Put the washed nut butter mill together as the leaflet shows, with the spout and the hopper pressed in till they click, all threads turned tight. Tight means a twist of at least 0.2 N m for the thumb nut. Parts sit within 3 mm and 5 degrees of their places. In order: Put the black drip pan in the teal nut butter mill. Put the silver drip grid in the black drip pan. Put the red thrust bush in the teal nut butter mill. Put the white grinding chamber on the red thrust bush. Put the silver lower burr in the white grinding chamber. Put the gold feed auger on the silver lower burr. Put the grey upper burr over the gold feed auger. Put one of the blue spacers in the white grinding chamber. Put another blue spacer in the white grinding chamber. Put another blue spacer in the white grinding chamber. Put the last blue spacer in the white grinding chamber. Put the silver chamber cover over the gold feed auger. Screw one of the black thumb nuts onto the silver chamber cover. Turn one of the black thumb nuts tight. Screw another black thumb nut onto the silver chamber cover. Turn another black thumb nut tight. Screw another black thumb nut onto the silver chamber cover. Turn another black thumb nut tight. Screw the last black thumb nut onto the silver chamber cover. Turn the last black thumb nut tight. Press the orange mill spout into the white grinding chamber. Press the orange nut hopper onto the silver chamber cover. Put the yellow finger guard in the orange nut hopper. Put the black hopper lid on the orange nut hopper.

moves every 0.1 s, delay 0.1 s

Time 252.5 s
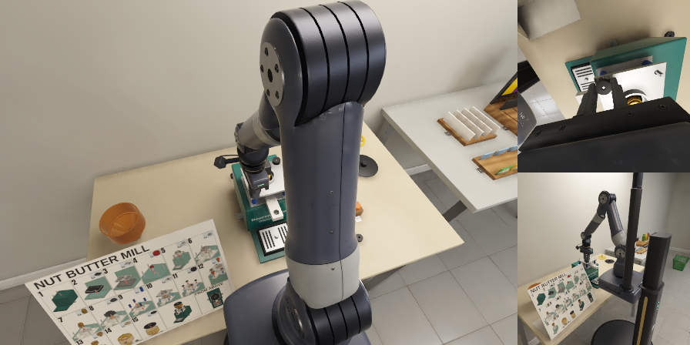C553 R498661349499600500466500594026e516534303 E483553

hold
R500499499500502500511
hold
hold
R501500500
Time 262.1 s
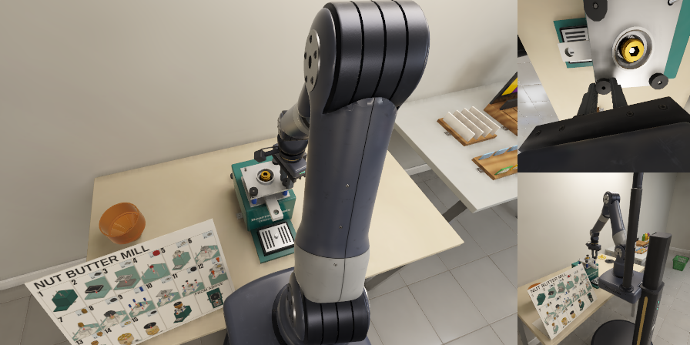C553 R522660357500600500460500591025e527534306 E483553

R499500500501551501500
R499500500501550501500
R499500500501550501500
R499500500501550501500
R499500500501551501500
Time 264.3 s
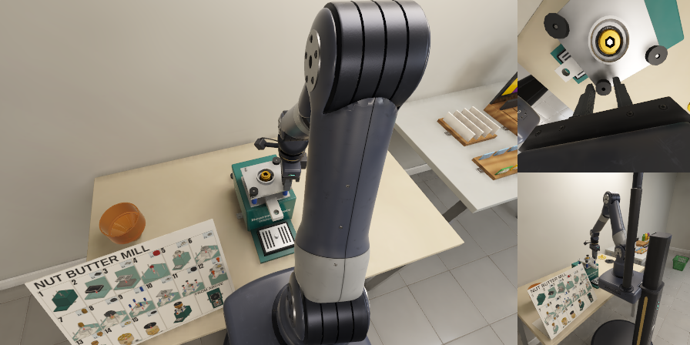C553 R522660357499600501490499599035e527534306 E483553

R500500499500444500500
R500499500500444500500
R501499500500445500500
R501500500500444500500
R500500499500445500500
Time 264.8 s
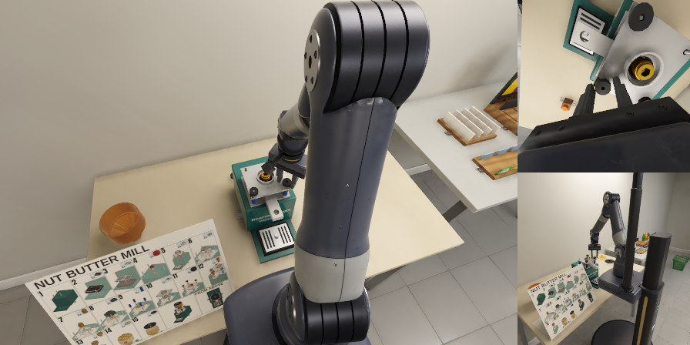C553 R522660357499600501409499541035e527534306 E483553

R500500499500444500500
R500499499500444500500
R501499500501445500500
R501500500501445500500
R501500499500444499500
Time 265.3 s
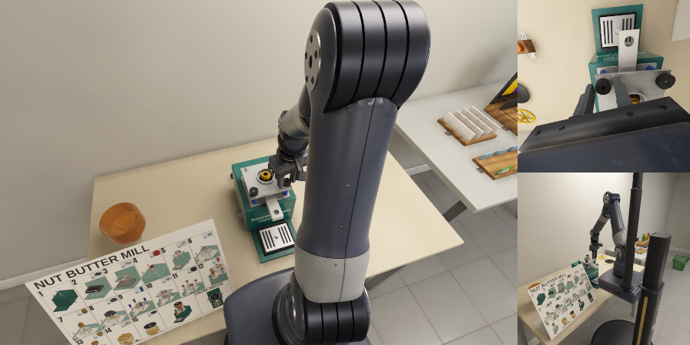C553 R522660357499600501418500442035e527534306 E483553

R500500499500445499500
R500500500500445500500
R500500500500444500500
R501499500501445499500
R500499500501445499500
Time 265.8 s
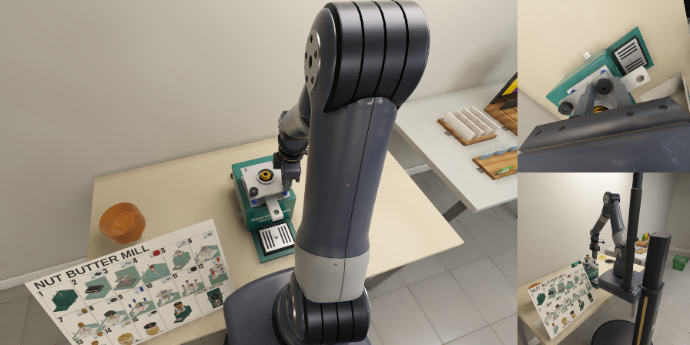C553 R522661357499600501510501400035e527534306 E483553

R500500499500445500500
R500500499500445500500
R501499500500445500500
R501499500500448499500
R501500499500467500500
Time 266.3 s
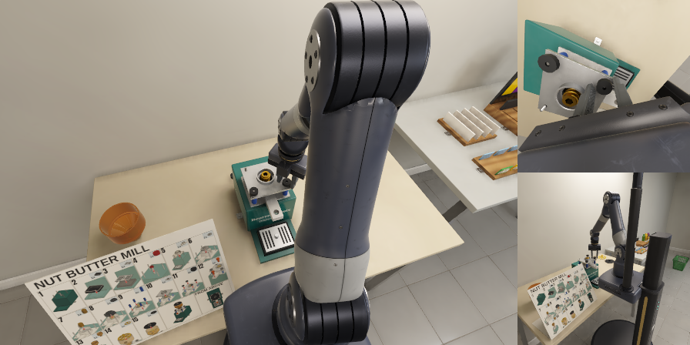C553 R522660357499600501590501457035e527534306 E483553

R500500499
hold
R500500500500500500487
hold
hold
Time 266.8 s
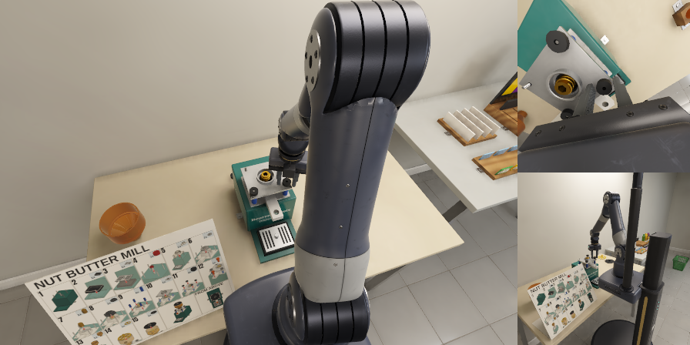C553 R522660357499600501599501486035e527534306 E483553

hold
hold
R500499500501500500494
hold
hold
R500499500500523500500
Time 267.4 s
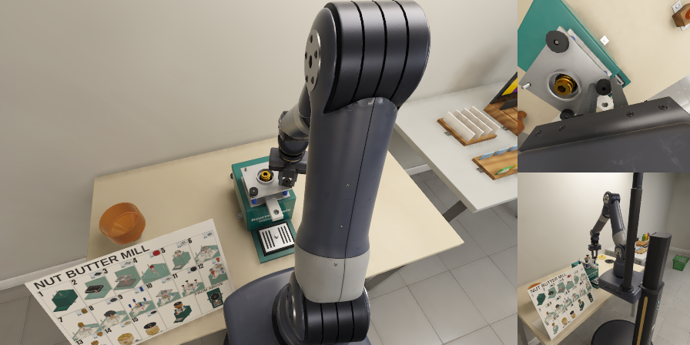C553 R522661357499600501599501486026e527534306 E483553

R500499500500547500500
R500499500500555500500
R500499500500555501500
R500499500500556501500
R499499500500556501500
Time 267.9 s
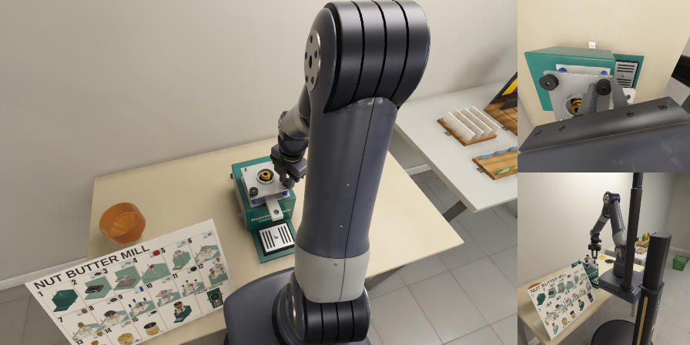C553 R522661357499600501554501416026e527534306 E483553

R499499500500556501500
R499499500500556501500
R499499500500556501500
R499499500500555501500
R499499500500555501500
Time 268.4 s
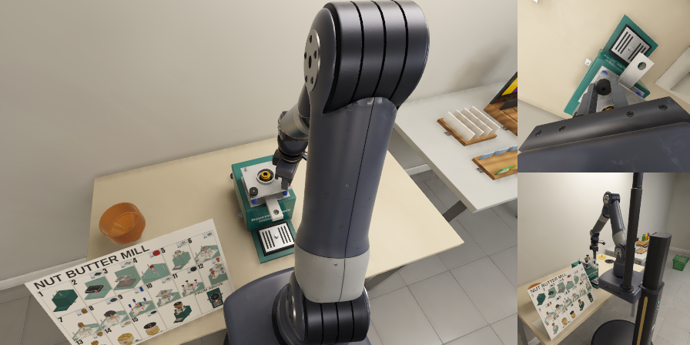C553 R522661357500600501453500412026e527534306 E483553

R499499500500555501500
R500499500501556501500
R500499500501555501500
R500499500500555501500
R500499500500556501500
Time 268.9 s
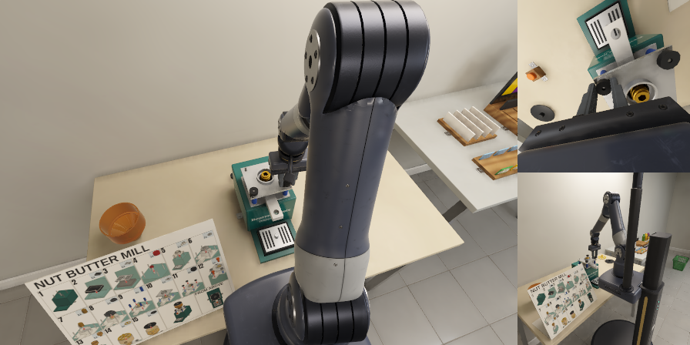C553 R522661357499600501400500495026e527534306 E483553

R500499500500556501500
R500499500500556501500
R500499500500556501500
R500499500500556501500
R500499500501556501500
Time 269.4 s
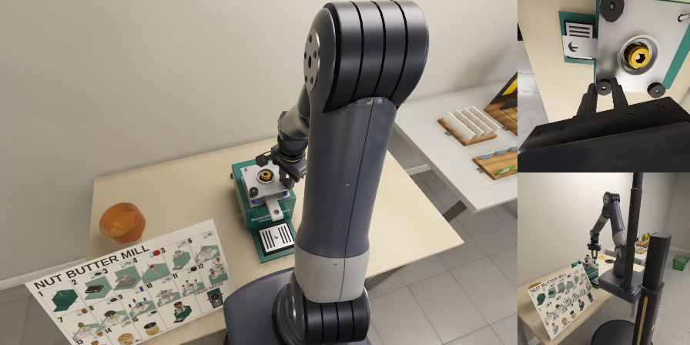C553 R522661357500600500446499584026e527534306 E483553

R500499500501556501500
R500499500500556501500
R500499500500555501500
R500499500500555500500
R500499500500556500500
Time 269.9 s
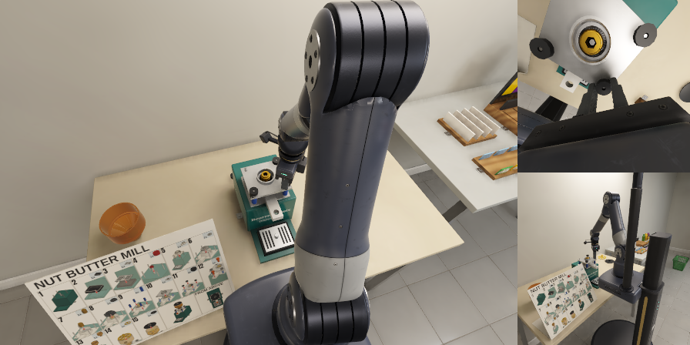C553 R522661357499600501545500589026e527534306 E483553

R500499500500556500500
R500499500500552500500
R500499500501531500500
R500499500501511500500
hold
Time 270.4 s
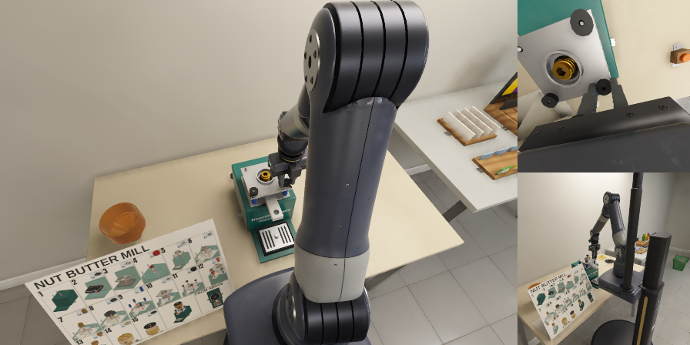C553 R522661357500600501596500529026e527534306 E483553

hold
R500499500500478500510
R500499500500456500508
R500500499500448500500
R500500499500449500500
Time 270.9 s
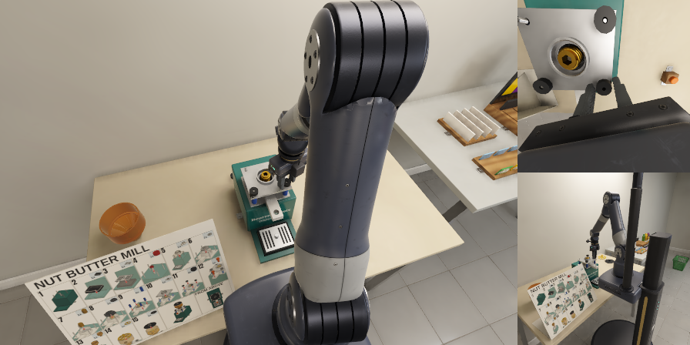C553 R522661357499600501576500565034e527534306 E483553

R501500499500449500500
R501499499500449500500
R500499499501448500500
R500500500501448500500
R501500500500447499500
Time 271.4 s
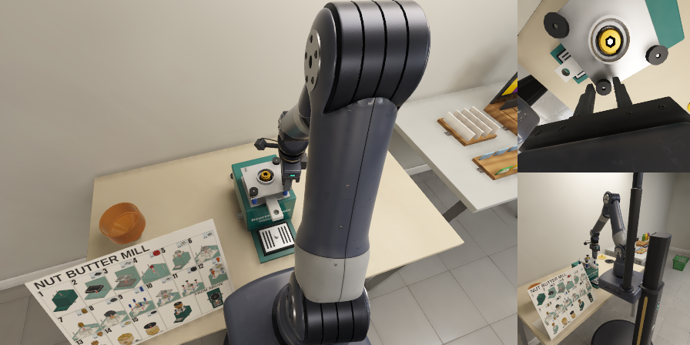C553 R522661357499600501489499599034e527534306 E483553

R501500500500449499500
R500500499500449500500
R500500499500448500500
R500499499500448500500
R500499499500449499500
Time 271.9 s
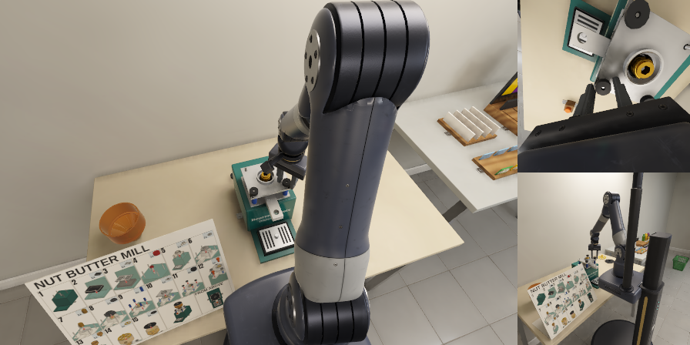C553 R522661357499600501412499547034e527534306 E483553

R501500500500448499500
R501500500500448500500
R501500500500448500500
R500499499500448500500
R500499499500449500500
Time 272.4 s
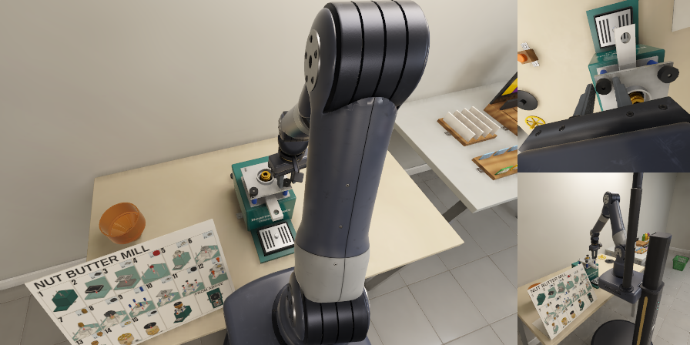C553 R522661357499600501412500453034e527534306 E483553

R500499500501449499500
R501500500501448499500
R500500499500448500500
R500500499500448500500
R501500500500447499500
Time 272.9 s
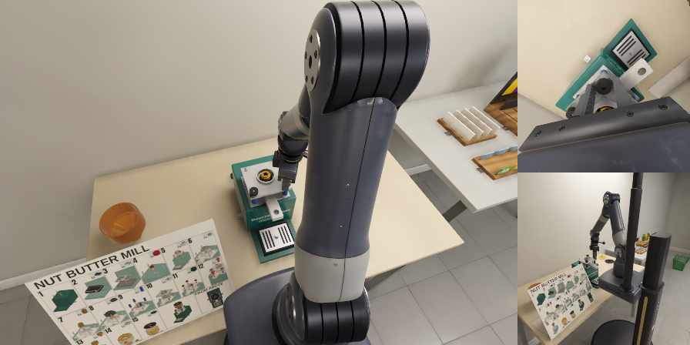C553 R522661357499600501489501401034e527534306 E483553

R501499500500448499500
R500499500500449500500
R500500500500449500500
R500500499500447500500
R500499499500448500500
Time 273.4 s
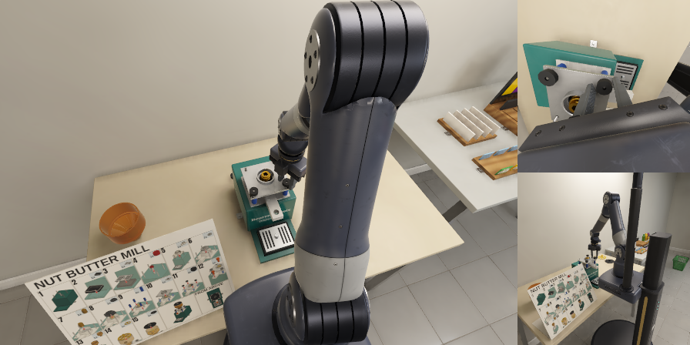C553 R522661357499600501576501435034e527534306 E483553

R501499500501452500500
R501500500501470500500
R500500499500489500500
hold
R501500500500500500487
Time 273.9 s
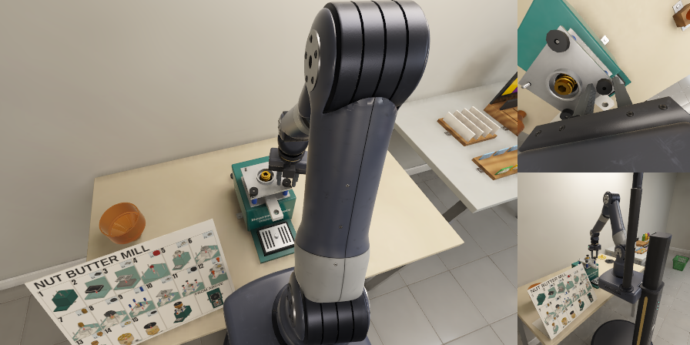C553 R522661357499600501599501486034e527534306 E483553

R501500500
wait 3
R500499499500500500494
hold
hold
R500499499500522500500
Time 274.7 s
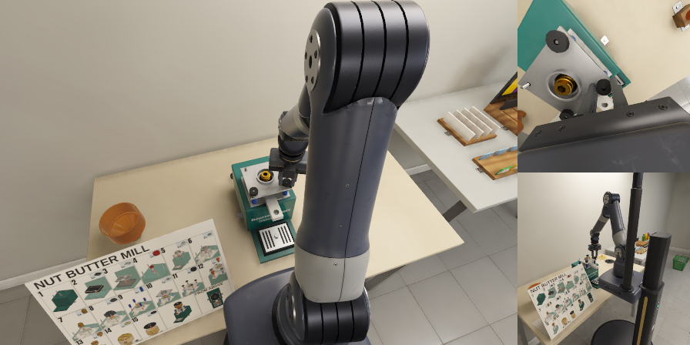C553 R522661357499600501599501486026e527534306 E483553

R500499499500544500500
R500499500500551500500
R500499500500552501500
R499499500500551501500
R499499500500552501500
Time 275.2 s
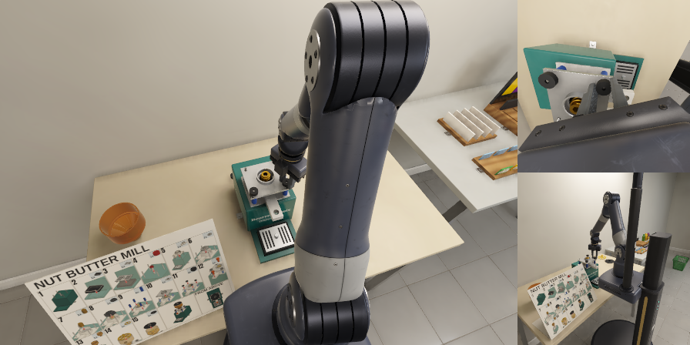C553 R522661357499600501558501419026e527534306 E483553

R499499500500551501500
R499499500500551501500
R499499500500552501500
R499499500500551501500
R499499500500552501500
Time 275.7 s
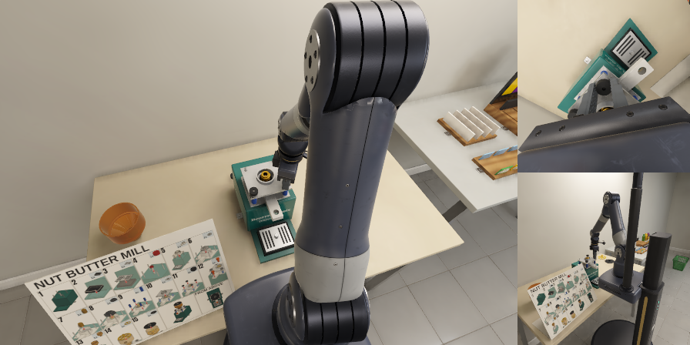C553 R522661357500600501466501406026e527534306 E483553

R499499500500552501500
R499499500500552501500
R499499500500552501500
R499499501500551501500
R499499501501551501500
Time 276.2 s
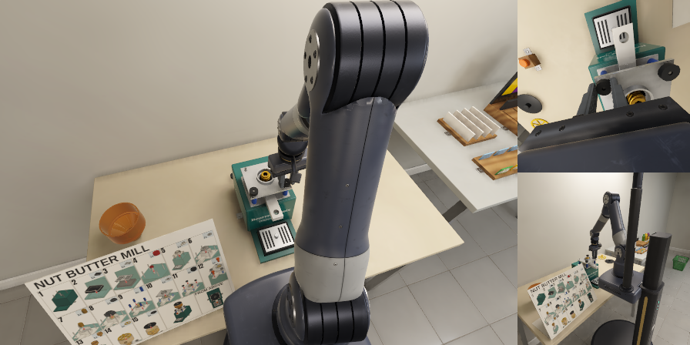C553 R522661357500600500403500476026e527534306 E483553

R500499501501552501500
R500499501501552501500
R500499501500551501500
R500499501501552501500
R500499501501552501500
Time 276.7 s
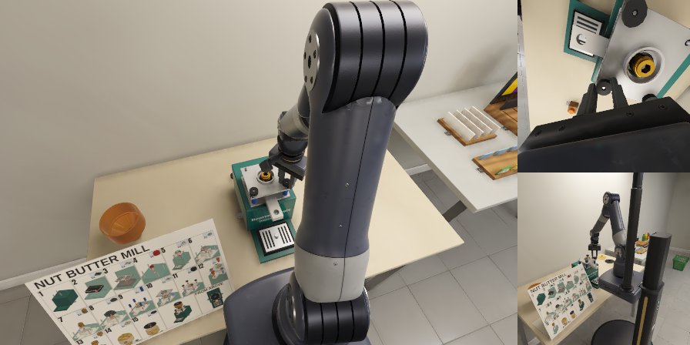C553 R522661357500600500425500567026e527534307 E483553

R500499500501552501500
R500499500501551501500
R500499500501552501500
R500499500500551500500
R500499500500553500500
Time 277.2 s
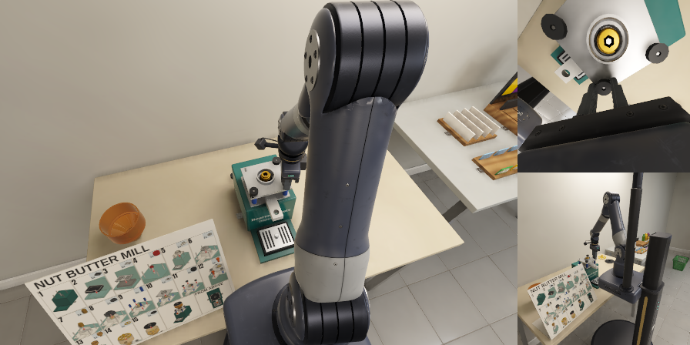C553 R522661357499600501514499599026e527534306 E483553

R500499500500552500500
R500499500500551501500
R500499500500551501500
R500499500500548500500
R500499500500531500500
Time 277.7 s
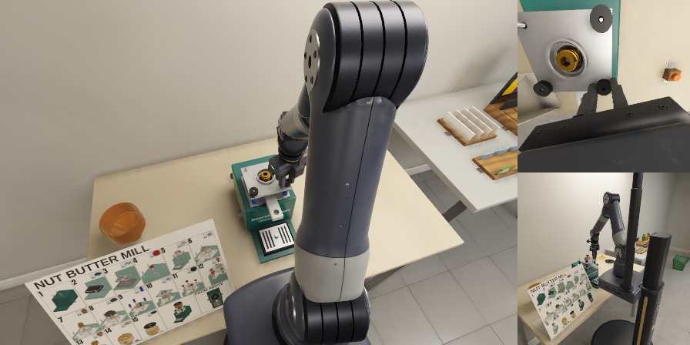C553 R522661357499600501589500545026e527534307 E483553

hold
hold
hold
R500499500500477500510
R500499500500454500508
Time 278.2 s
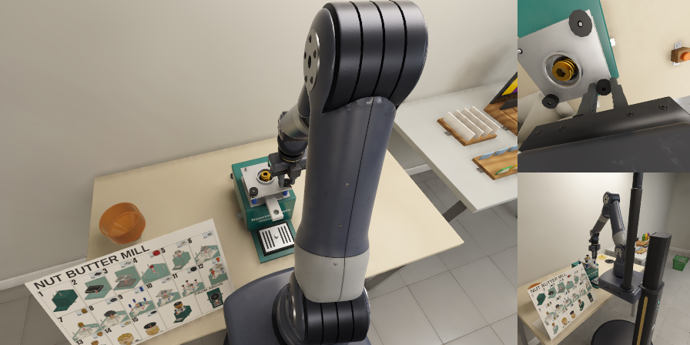C553 R522661357499600501595500532026e527534307 E483553

R500499499500445500500
R500500499500444500500
R500500499500444500500
R501500499500444500500
R501500499500445500500
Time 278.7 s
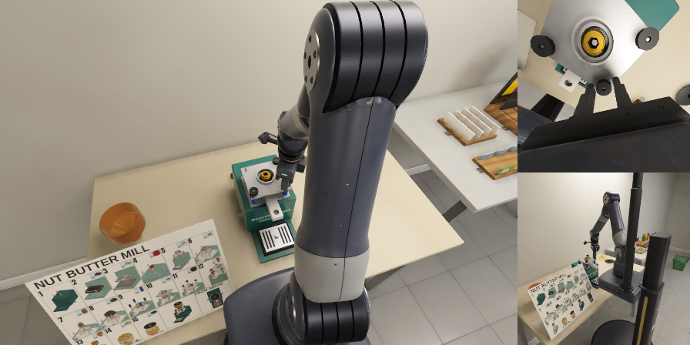C553 R522661357499600501521499598034e527534307 E483553

R501500500500445500500
R500500500500445500500
R500499499501445500500
R500499499501445500500
R501499499500444499500
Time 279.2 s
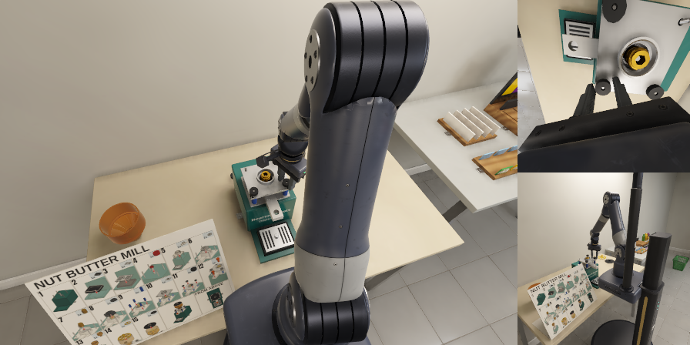C553 R522661357499600501426498568034e527534306 E483553

R501500500500444499500
R500500500500444500500
R500500499500445500500
R501500499500445499500
R501499500500445499500
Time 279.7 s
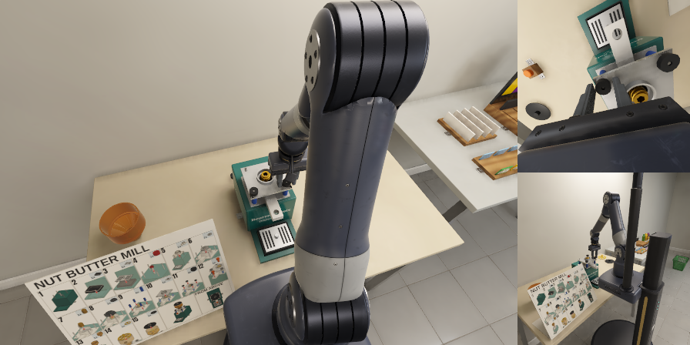C553 R522661357499600501405499470034e527534306 E483553

R500499500500445500500
R500500500500444500500
R500500499500444500500
R500500499501444500500
R501499500501445500500
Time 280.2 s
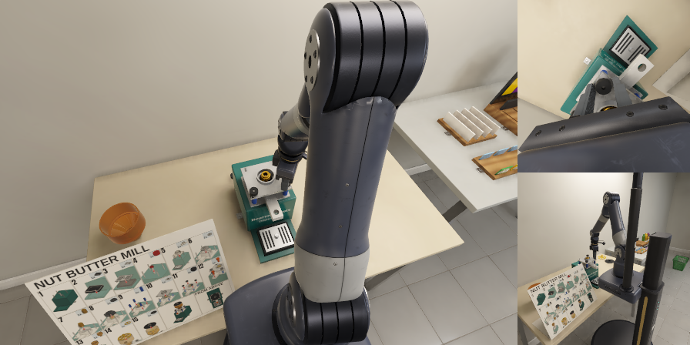C553 R522661357499600501478500402034e527534307 E483553

R501499500500445499500
R500500500500445499500
R500500499500445500500
R501500499500444500500
R501499500501445500500
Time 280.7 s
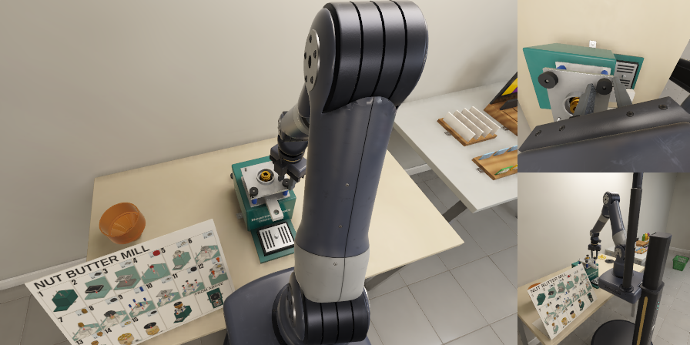C553 R522661357499600500573501432034e527534307 E483553

R500499500501448500500
R500500499500468500500
R500500499500489500500
hold
R501499500500500500488
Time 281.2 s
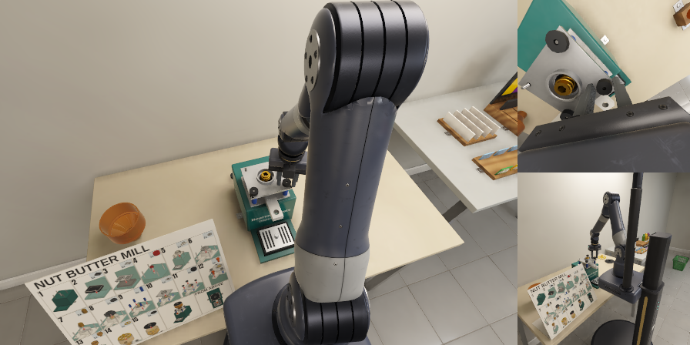C553 R522661357499600501599501486034e527534306 E483553

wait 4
R500500499500500500495
hold
hold
R500500499500522500500
R500500499500544500500
